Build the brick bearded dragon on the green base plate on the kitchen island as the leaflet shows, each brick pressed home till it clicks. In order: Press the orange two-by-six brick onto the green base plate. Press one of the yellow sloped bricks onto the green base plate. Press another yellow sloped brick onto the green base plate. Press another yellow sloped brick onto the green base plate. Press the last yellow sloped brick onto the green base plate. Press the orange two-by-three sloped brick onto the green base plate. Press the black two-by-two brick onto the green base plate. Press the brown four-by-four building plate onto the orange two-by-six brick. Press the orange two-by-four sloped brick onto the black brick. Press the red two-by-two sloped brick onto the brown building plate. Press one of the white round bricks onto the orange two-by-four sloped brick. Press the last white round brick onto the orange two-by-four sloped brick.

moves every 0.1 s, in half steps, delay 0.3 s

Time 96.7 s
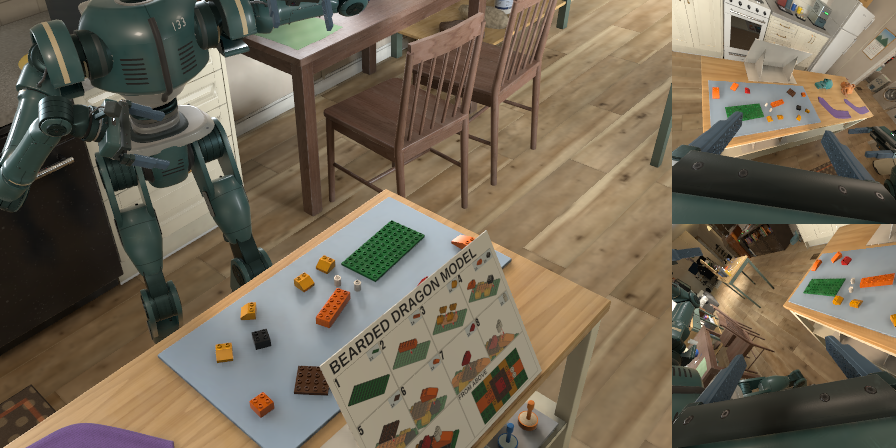C538 R403696574577551538517541411110e312722572 L475662630516552416408477469110e499682724

hold
B504501501
B513504504
B526507508
B539510511
B549513514
B556516516
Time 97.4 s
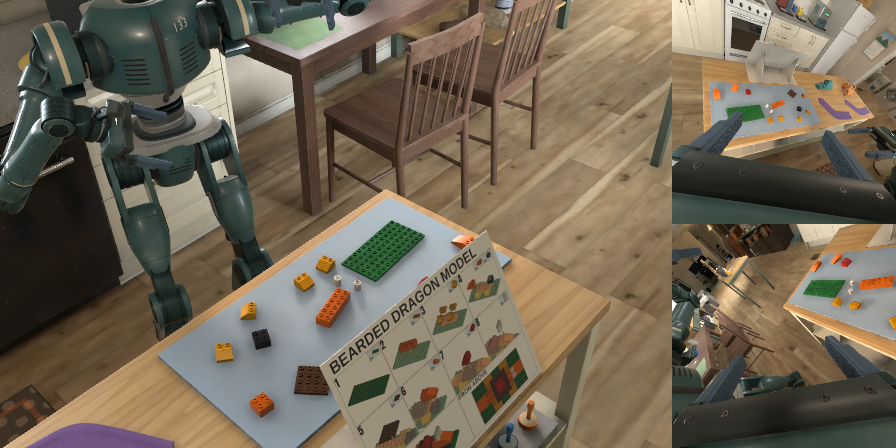C538 R407696571577551539518541411110e317722568 L478662628517552416408477468110e502682722

B560518518
B562518518
B560517517
B554515516
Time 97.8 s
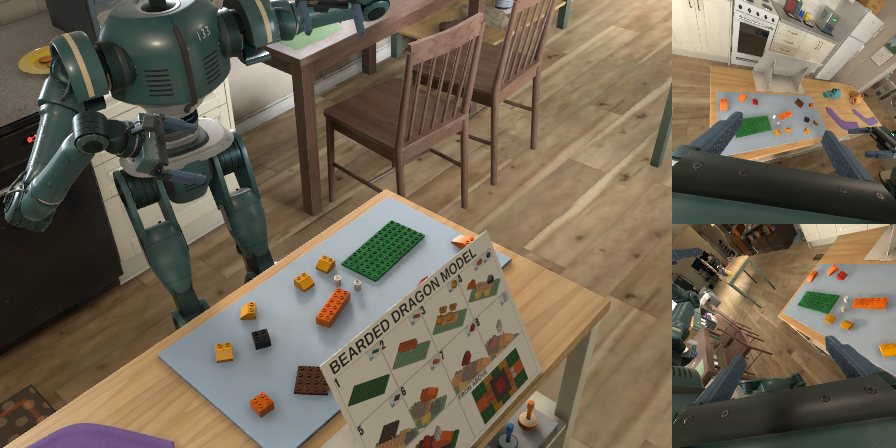C538 R426696558575551542521541411110e332722555 L495662618520552417409477464110e512682714

B545512514
B535509511
B523506507
B510503503
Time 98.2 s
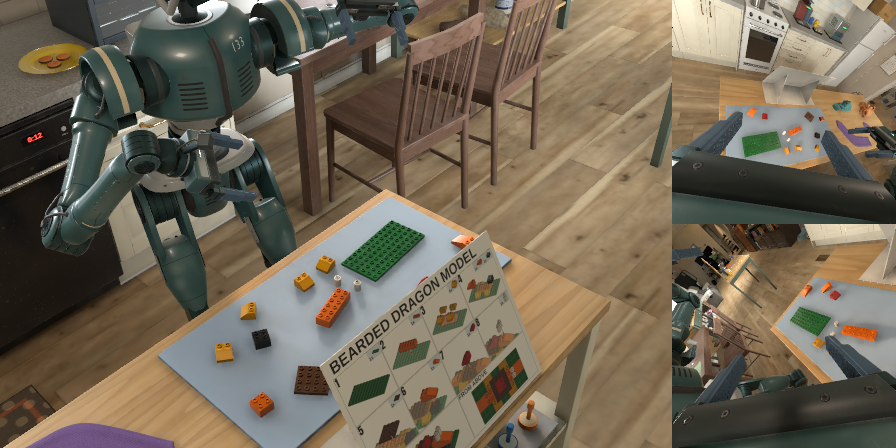C538 R450696543573551546526542413110e357722535 L517663606524552418411477460110e529682703

hold
hold
hold
hold
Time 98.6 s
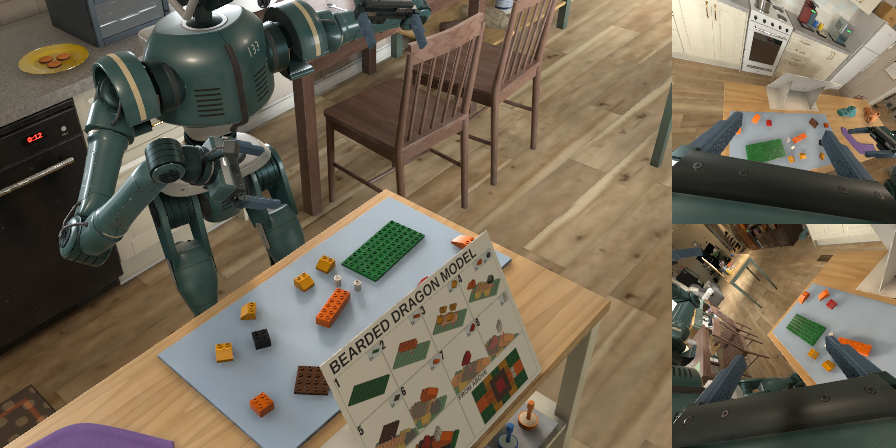C538 R459696538572551547527542413110e369722526 L524663603525552419412477458110e536682699

hold
hold
L506516483
L512536463503502500500e504498496
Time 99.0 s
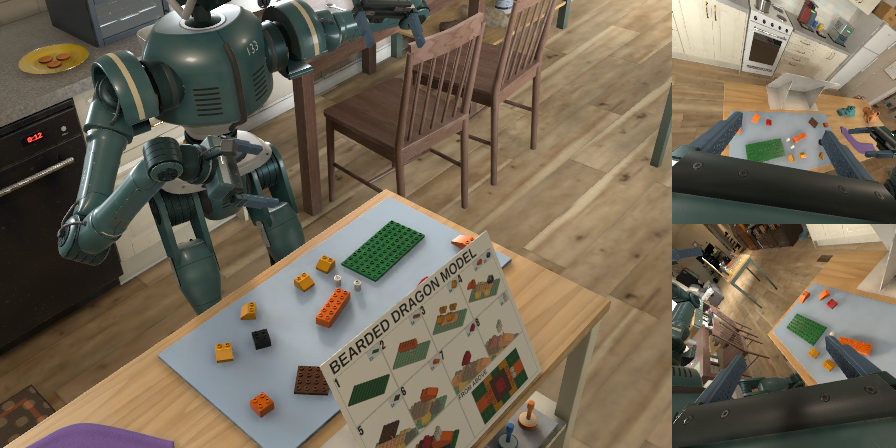C538 R458696539572551547527541413110e368722527 L523662603525552418412477458110e536682699

L519556442506502497500e522522459
L522566428507504496500
L524572415507504496500
L525570414509504497500
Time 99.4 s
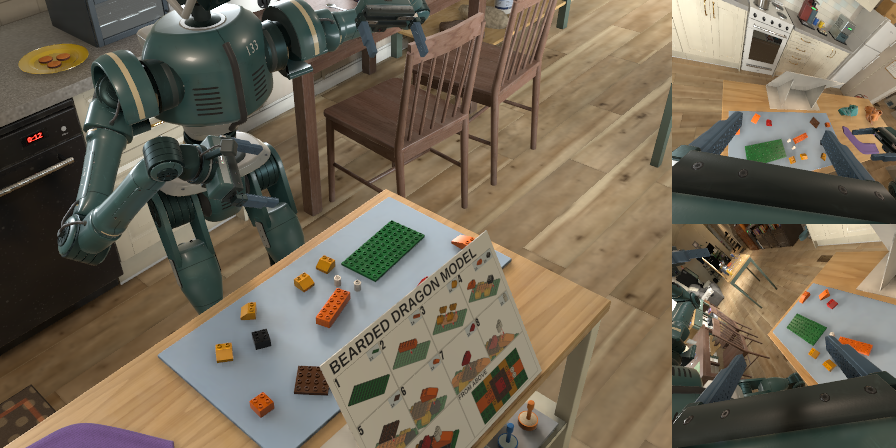C538 R458696539572551547527541413110e368722527 L525667598525553419412478458110e536682699

L525568414509504497500
L528566414507504496500
L530562410506504497500
L532558407506502497500
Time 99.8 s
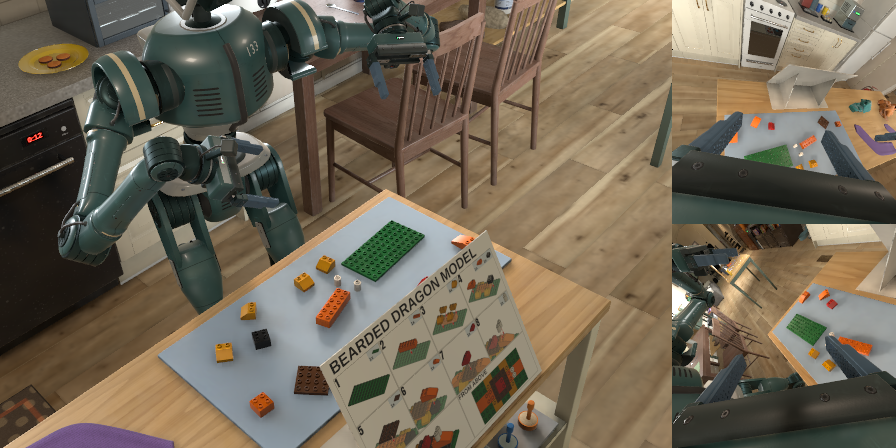C538 R458696539572551547527541413110e368722526 L530682581524558422410483460110e543692682

L532552404507502496500
L534544400507504496500
L535530396507504496500e494502416
L538518396507504496500e491488411
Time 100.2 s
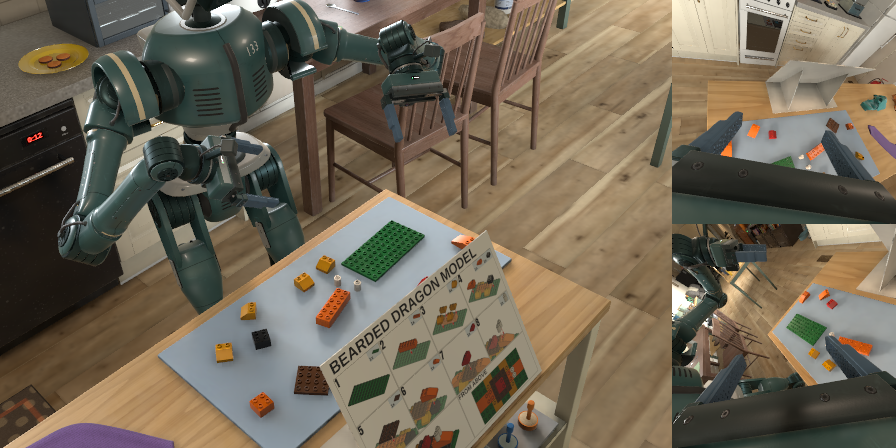C538 R458696539572551547527541413110e368722526 L536696562523561424409487462110e544702666

L540496397507504496500
L538476399506504497500
L537452406506502497500
L535438413506502497500
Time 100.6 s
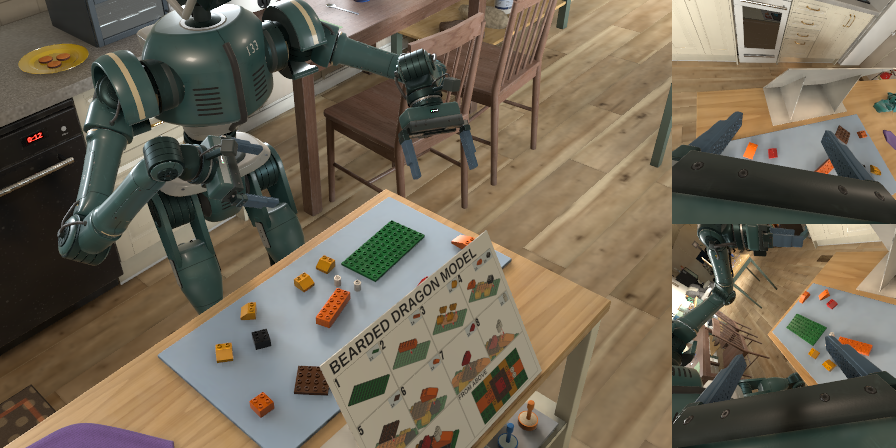C538 R458696539572551547527541413110e368722527 L544702540522565428407492464110e542703647

L535432418506504494500
L532434424504504496500
L528442434504502499500
L523454447503502497500
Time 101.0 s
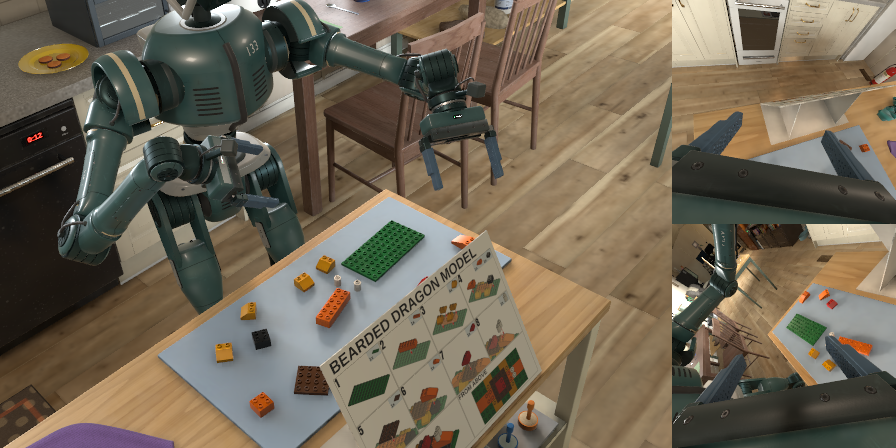C538 R458696539572551547527541413110e368722527 L552692521522569431406496466110e538693626

L516466462
L512478475500500500500
L507488487500500500500
hold
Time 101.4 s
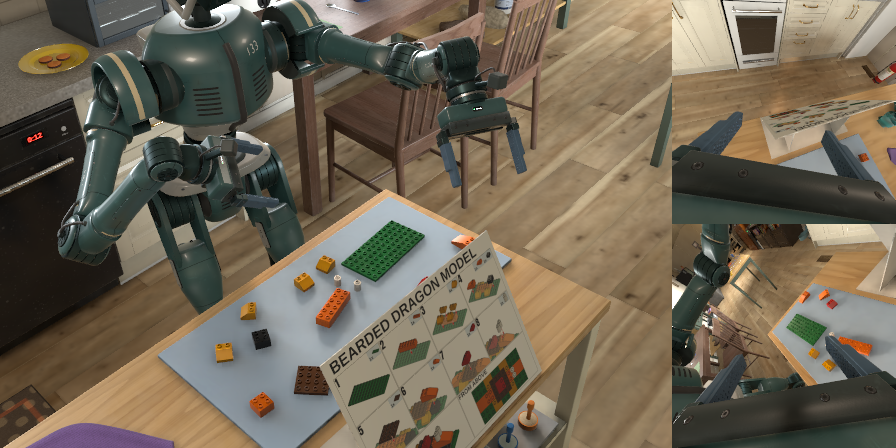C538 R458696539572551547527541413110e368722527 L557681508522571433405500469110e529678611

L500498500
hold
hold
hold
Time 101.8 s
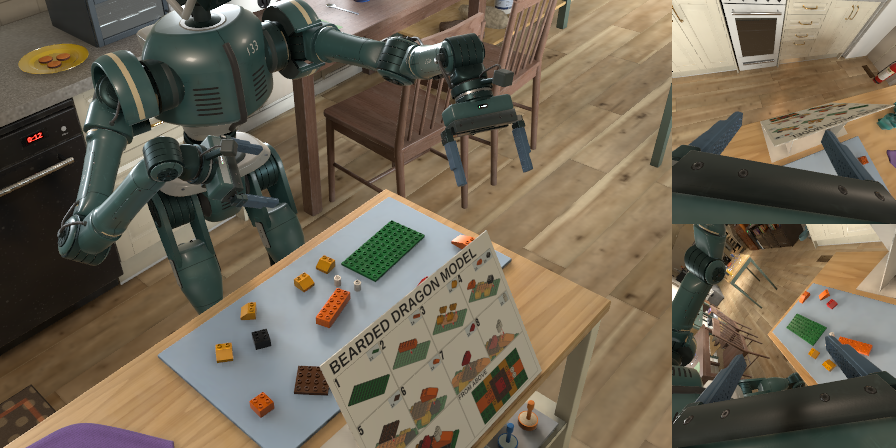C538 R458696539572551547527541413110e368722527 L558679506522571433405500469110e525673607

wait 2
L490486504501502501500
L474478508503506500460
L449506516506514500460
L432550524508520503460
L426580527511522503460
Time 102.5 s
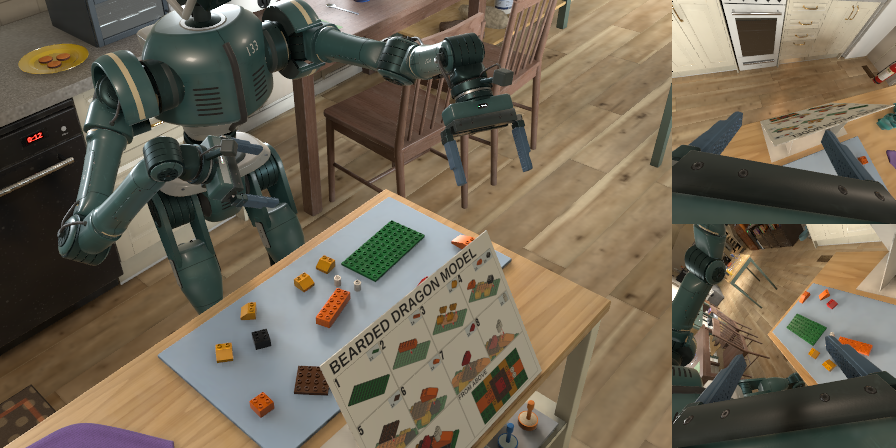C538 R458696539572551547527541413110e368722527 L558678506522571433405500469110e525673607

L425586526511524503460
L423588527511524503500
L425588526511524500500
L426590527511524500500
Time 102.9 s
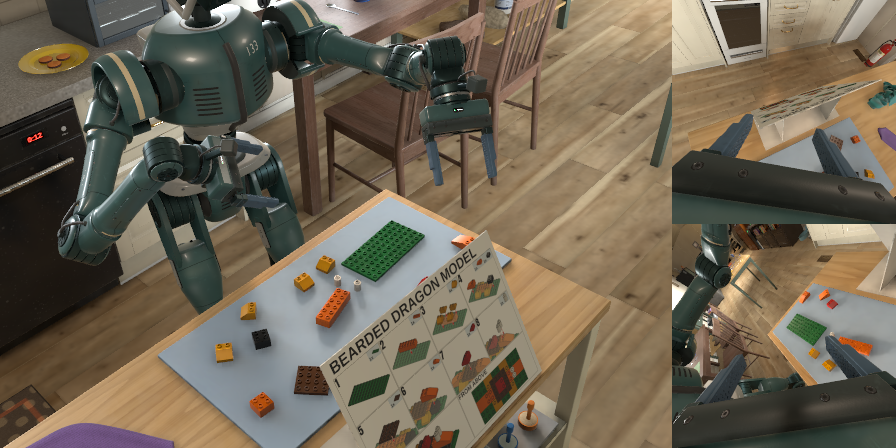C538 R458696539572551547527541413110e368722527 L543688511512575435401500483074e531684613

L426590527513526502500
L427588529511526500500e496554513
L426586527511524500500
L426586527511524500500
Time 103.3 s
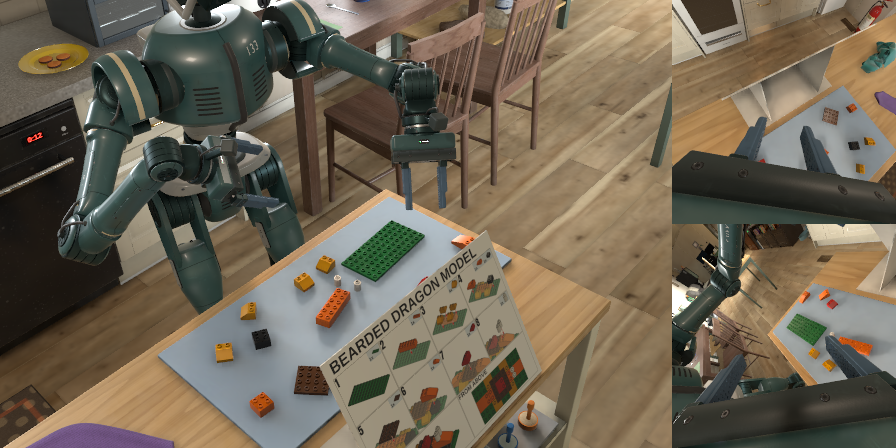C538 R458696539572551547527541413110e368722527 L529704515502579439400501498048e532693616

L427586526511524497500
L427586526511524497500
L427586526511524497500
L432586522510524499500
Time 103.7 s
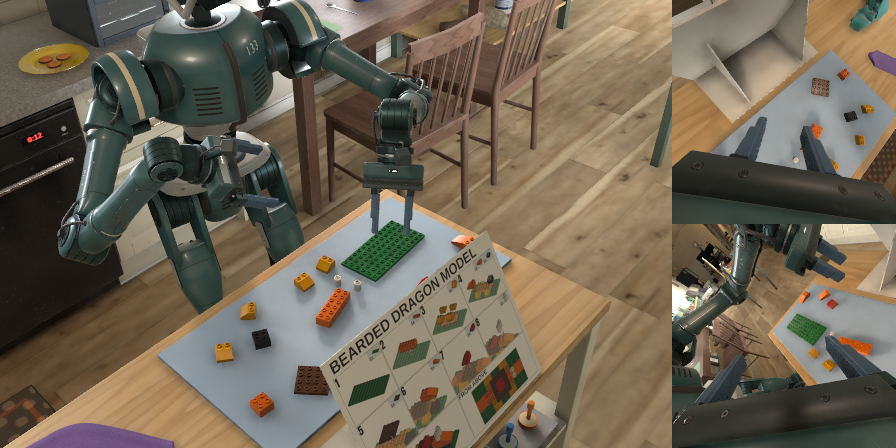C538 R458696539572551547527541413110e368722527 L513722521491584447401500516048e531704619

L439582518509522497500
L452572511509518497500
L463560502506514497500
L477546497504510499500
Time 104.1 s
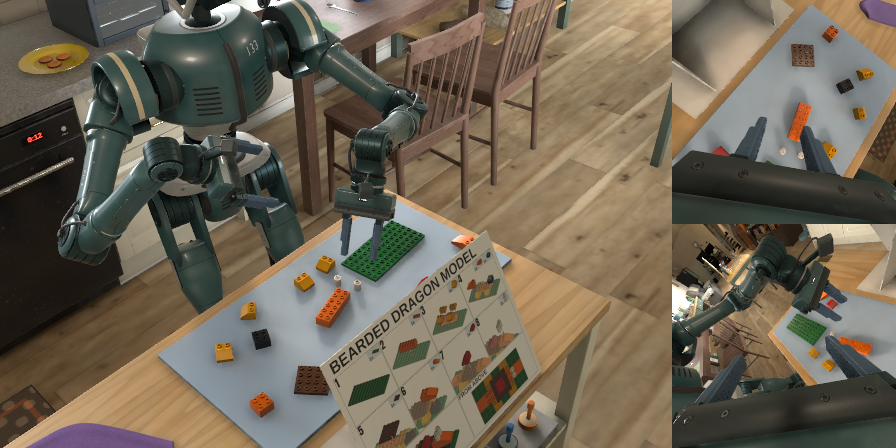C538 R458696539572551547527541413110e368722527 L498740526484588456406500533048e528712620

L487532496
L494516497500502500500
hold
hold
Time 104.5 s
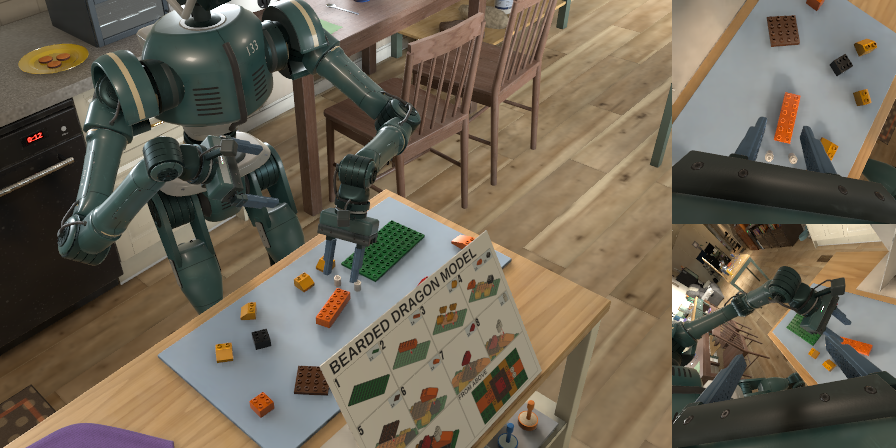C538 R458696539572551547527541413110e368722527 L490754527482591462410500543048e524716619

hold
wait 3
L494524497
L487548496
L486560491
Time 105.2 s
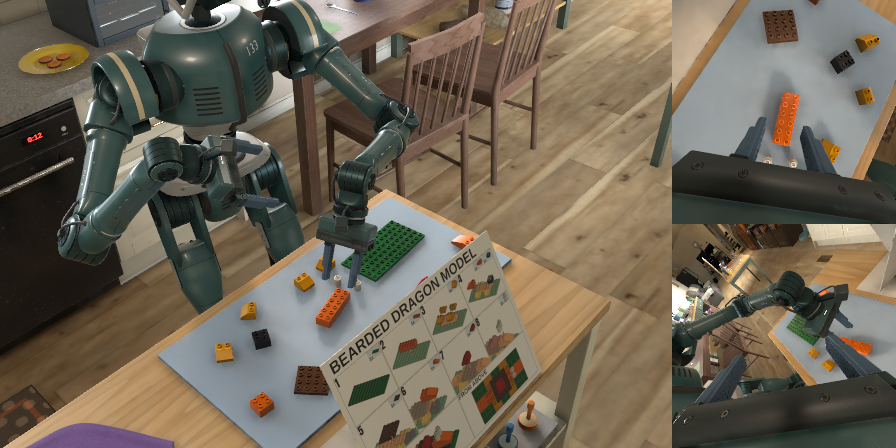C538 R458696539572551547527541413110e368722527 L489756527481591462410500544048e523717618

L487554487
L490540487
L493528490
L497514494
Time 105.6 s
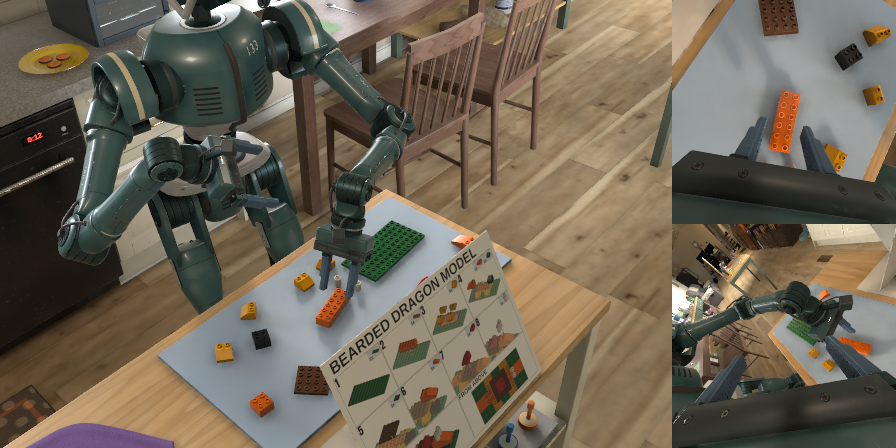C538 R458696539572551547527541413110e368722527 L487764526481591462410500544048e521720618

hold
hold
L500498500500500500460
L500500500500500500460
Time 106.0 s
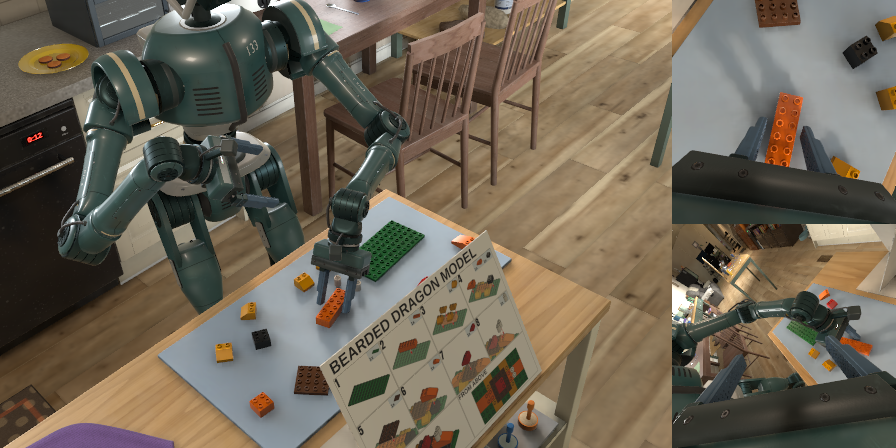C538 R458696539572551547527541413110e368722527 L486770524481591462410500544048e518722617

L500500500500500500460
L500500500
hold
L500500500500500500460
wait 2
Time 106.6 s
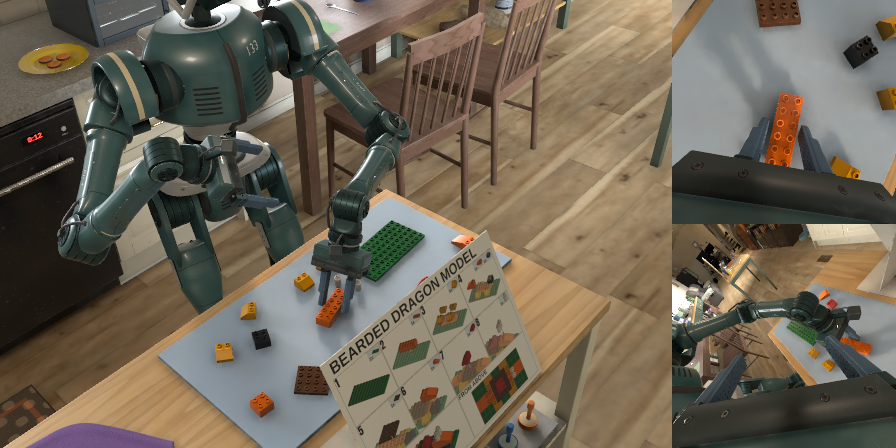C538 R458696539572551547527541413110e368722527 L486770524481591462410500544037e518722617

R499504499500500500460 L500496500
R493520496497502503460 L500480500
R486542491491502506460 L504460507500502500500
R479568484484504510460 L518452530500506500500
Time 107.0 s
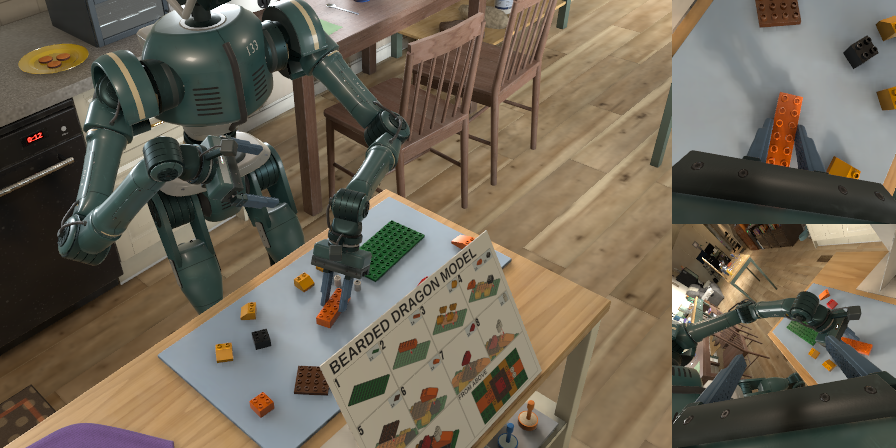C538 R458696539572551547527541413108e368722527 L486770524481591462410500544030e518722617

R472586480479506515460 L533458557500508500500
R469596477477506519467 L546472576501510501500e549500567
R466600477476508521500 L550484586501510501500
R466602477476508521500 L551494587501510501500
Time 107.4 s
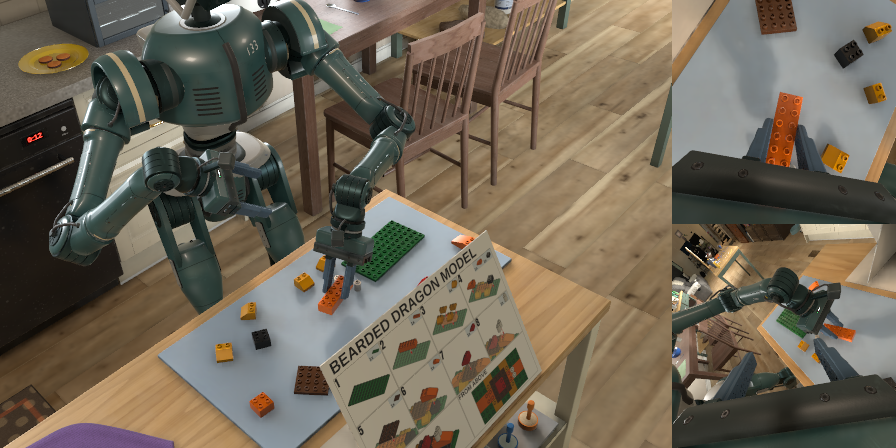C538 R455707536570558541523536409076e363723529 L488762528481591462412501547031e522720618

R466602477476506521500 L552496588501512499500
R466600474477506522500 L551498590501512499500
R466598474478508524500e473506521 L551498587500510500500
R469592477480508522500 L548504581501510501500
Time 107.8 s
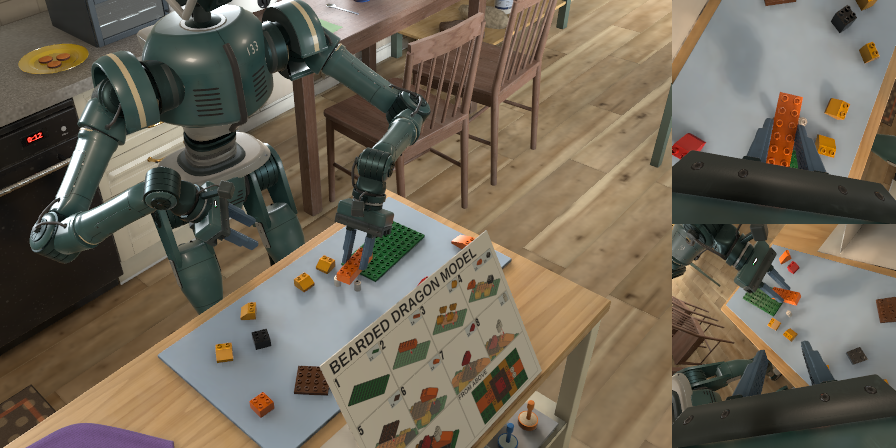C538 R448728531562574525514522403048e352725533 L499759546478590464415500553030e532719635

R473586481480506520500 L543510573501510501500
R478574483483506517500 L533520557500508500500
R483558486488504514500 L523528541500506500500
R489542491493504510500 L514530523
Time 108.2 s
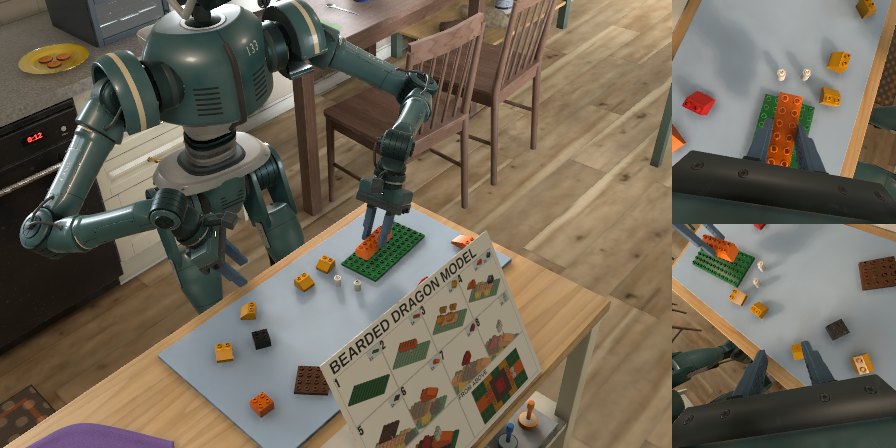C538 R442748526550586510507508401048e346726537 L509759564475591466419500559030e538716654

R496528496 L506526509
R500514500499500501500 L501514501
R500504500
hold
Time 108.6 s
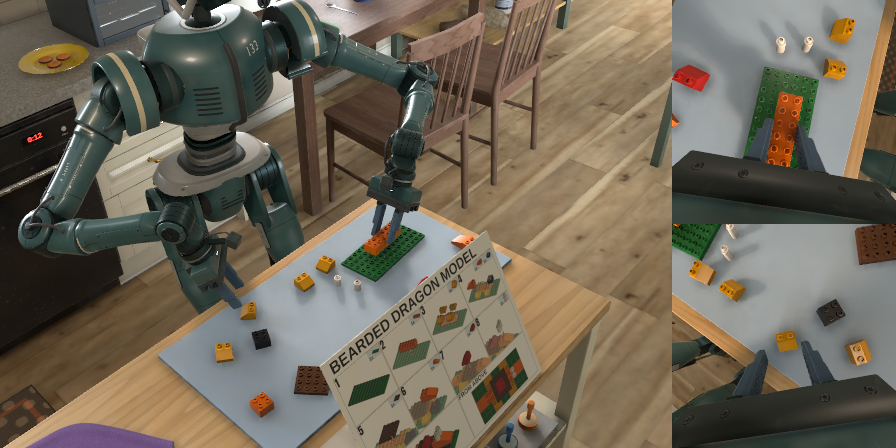C538 R438760524543590502503500400048e344727539 L513764571474591467422500562030e539715664

L500500500
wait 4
L503506500
L504512499
L501512499
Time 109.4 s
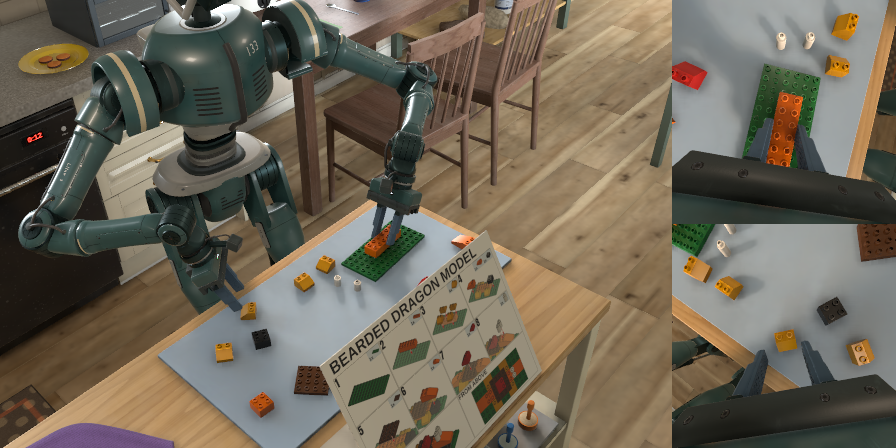C538 R438761523542591502504500400048e344727539 L513765571474591467422500562030e539715664

L500510500
hold
hold
hold
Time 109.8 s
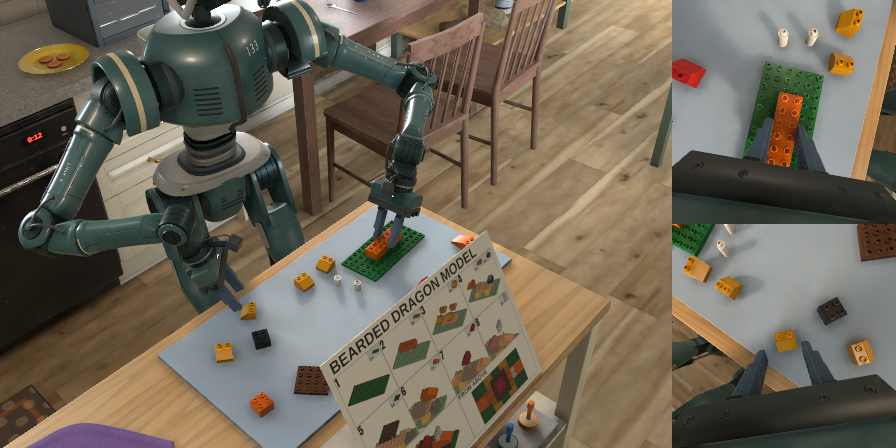C538 R438761523542591502504500400048e344727539 L514767571474591467422500562030e538716664

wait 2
L500512500
L500522500
L500532500
L500540500
L500542500
L500534500
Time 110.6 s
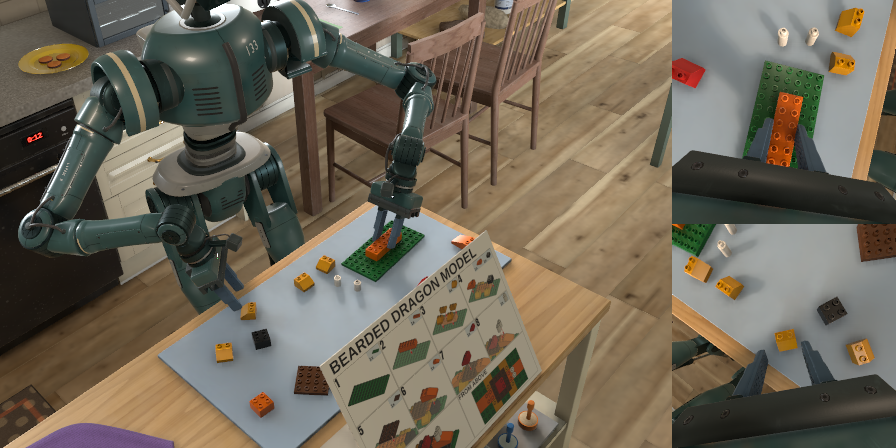C538 R438761524543590502504500400048e344727539 L514768571474590466422500562030e538716664

L501520501
L501506501
L500502500
hold
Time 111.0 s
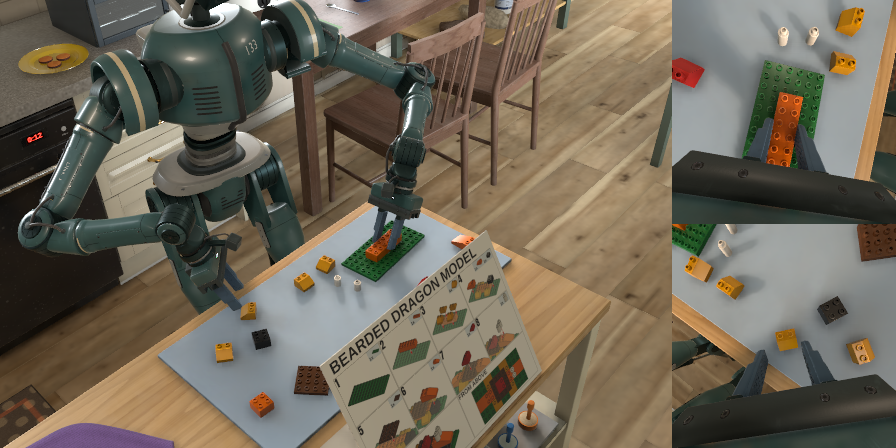C538 R438761524543590501504500400048e344727540 L514769571473590465422501562030e538716664

hold
hold
R510514496
R516526493499502501500
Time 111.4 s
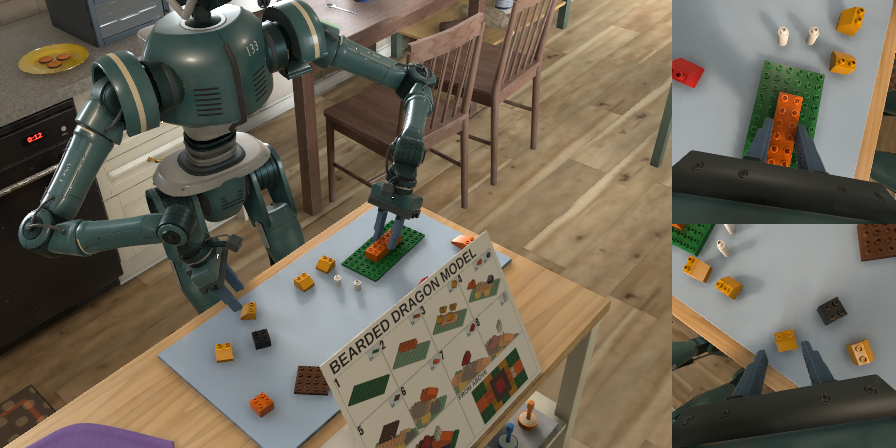C538 R438761523542591502504500400048e344727539 L514768571473590466422500562030e538716664

R517532495
R514528497
R511522500
R507516502
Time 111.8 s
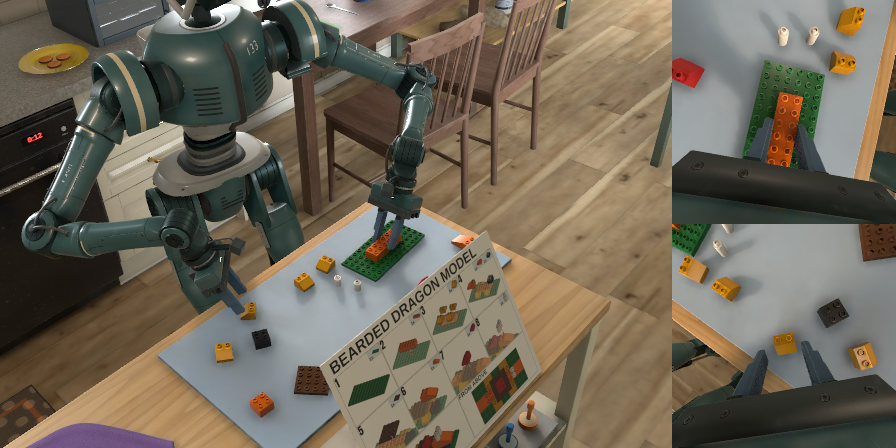C538 R440764523542591501503500400048e345729540 L514768571474590466422500562030e538716664

hold
hold
hold
R500500500500500500460 L500504500501500499510
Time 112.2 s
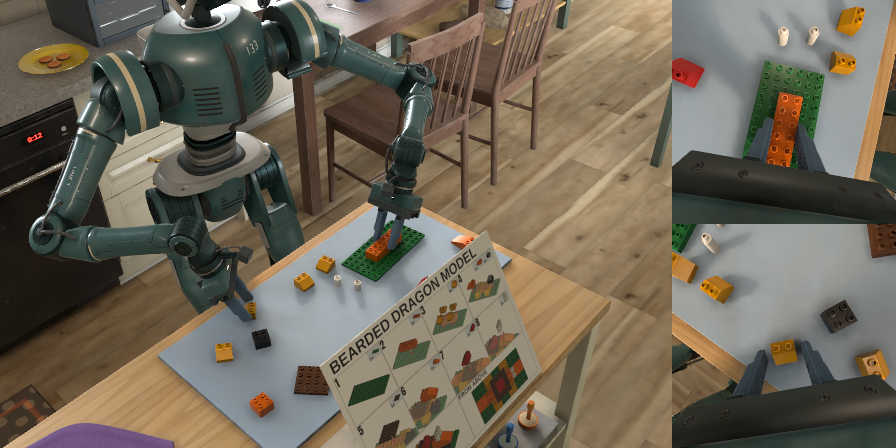C538 R442768523542591501503500400048e348731540 L514768571473590466422500562030e538716664

R500502500500500500460 L500504500501500499508
R500502500500500500460 L500502500
R500500500500500500462
hold
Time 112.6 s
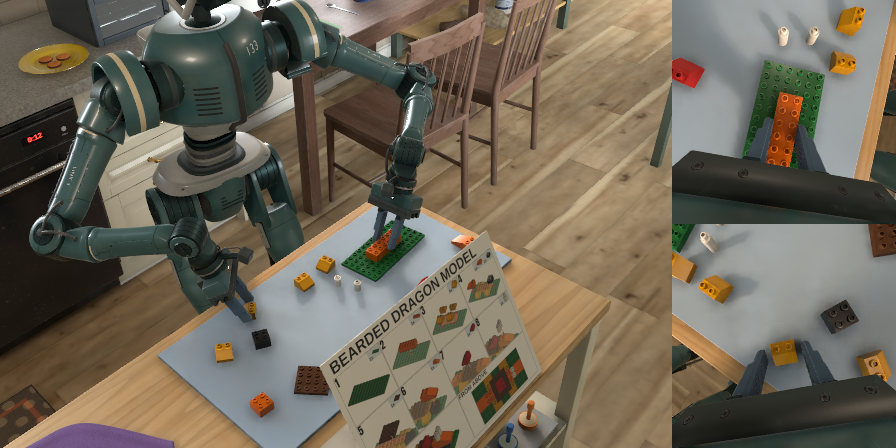C538 R442769523542591501503499400042e348731541 L514769571474590466422501562039e538716664

hold
R504490501 L501488501500496500500
R508470506500502500500 L506470503500492500500
R524456519500508500500 L518456505500484500509
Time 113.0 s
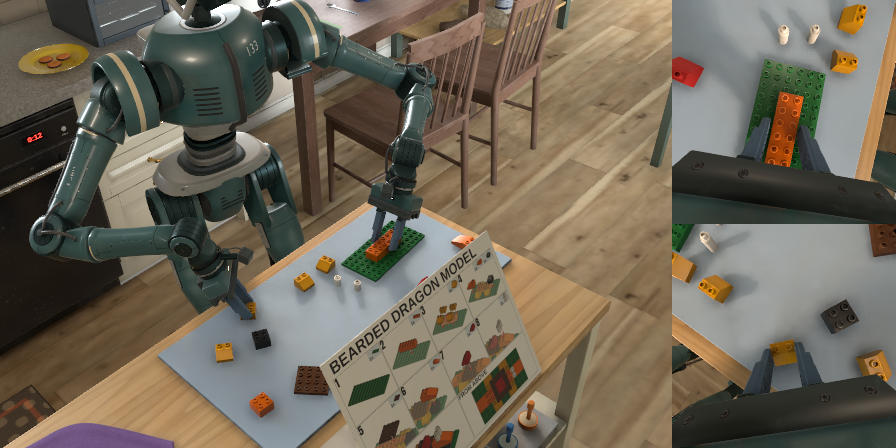C538 R442769523542591501503499400030e348731541 L514769571474591466422501562038e538716664

R546456539500516500500 L534456509500474500500
R568466556500520500500 L545460512499466501500
R577474565500522500500 L552468513499464501500
R578482566500522500500e600538514 L556474515499464501500
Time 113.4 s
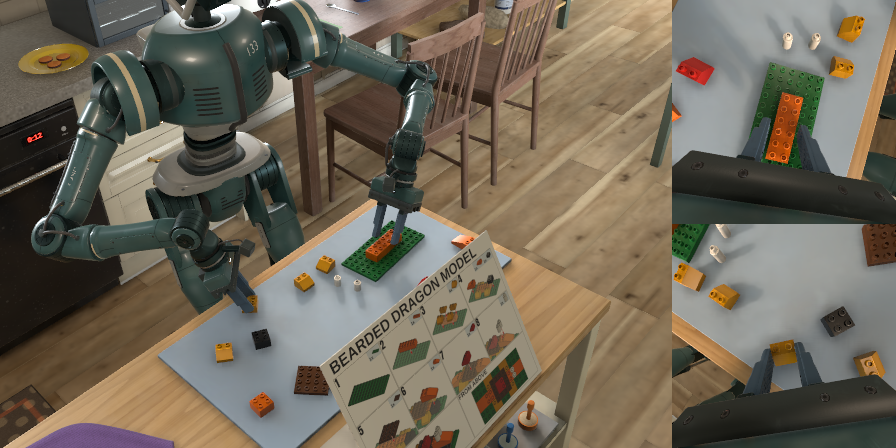C538 R445763524542591500500500400030e350731539 L516764572476591465418501557042e539714665

R578488566500522500500e604534521 L558476516500464500500
R581490566500522500500e602516513 L558478516500464500500
R581490566500522500500e598490494 L559478515499464501500
R580490568500520500500e595472483 L561480516499464501500
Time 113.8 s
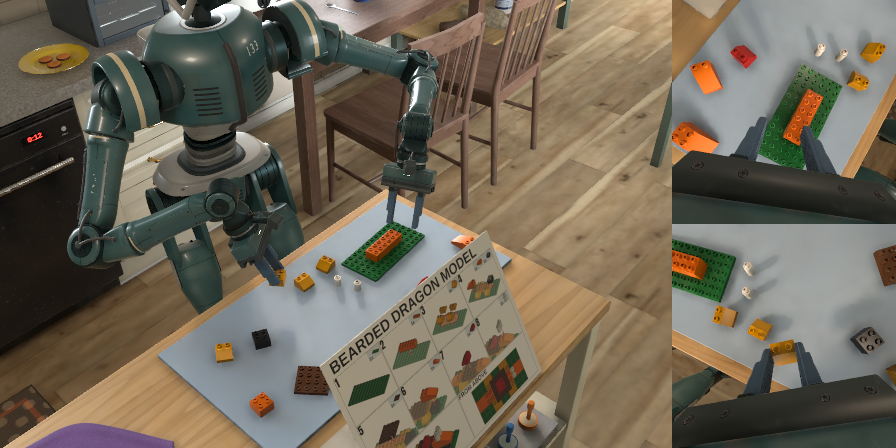C538 R460757537542591493485500401030e368738540 L526756574485590459406500534047e540709672

R578490566500520500500e598464483 L559480518500464500500
R578490566500522497500e602456490 L559482518500464500500
R580490568501522499500e603450497 L559480518500464500500
R578492569501522499500e606444509 L561478519499464499500
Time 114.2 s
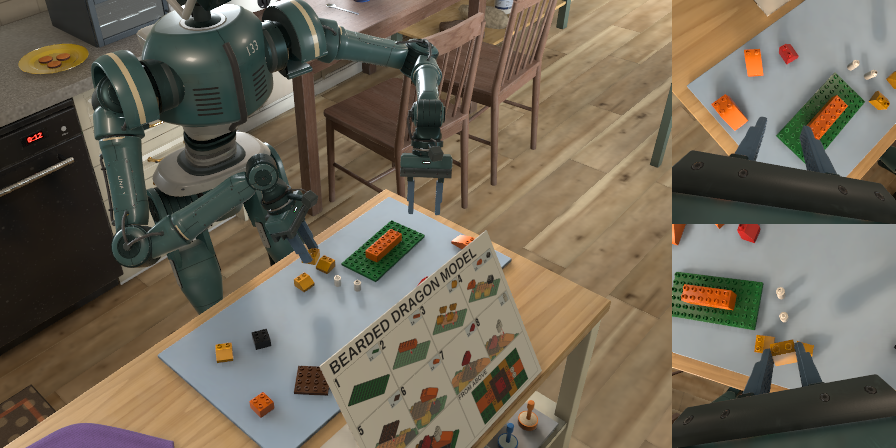C538 R477756552540591487469500405030e390737540 L539751578496590456400500508047e541705677

R577494568500522500500e604440518 L561480519499464499500
R575498563500522500500e599436527 L559482518500464500500
R573502560501520499500e590434532 L561482519500464500500
R563512553500518497500e573450538 L561488519499464499500
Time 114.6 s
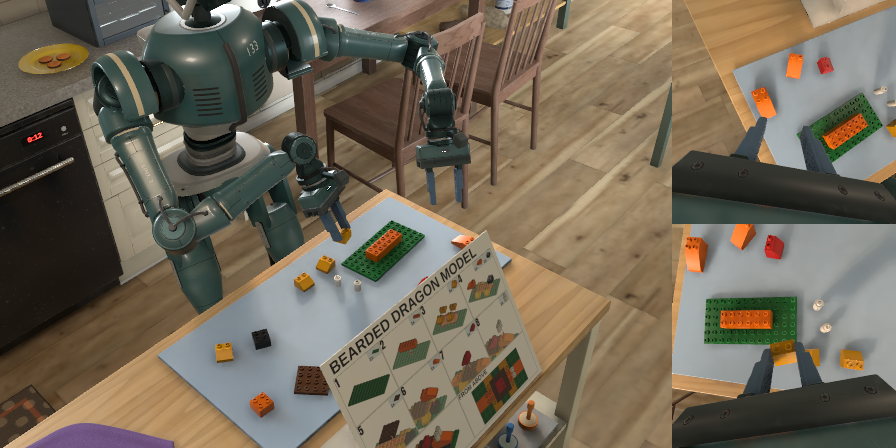C538 R494754566537591481454500411030e412727540 L551747582508590456402500482047e541702681

R547520543499514499500 L559496521499464499500
R531526529501508499500 L551506518500470500500
R515526513503504500500 L537518512500478500500
R504520504 L518522505500486500500
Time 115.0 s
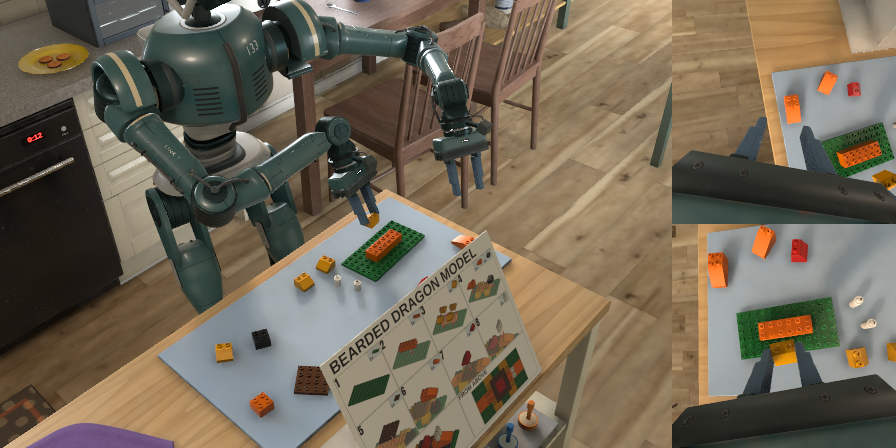C538 R510755580534590474440499420030e434714550 L566744587521589460411500454047e541700683

hold
R500502500
hold
hold
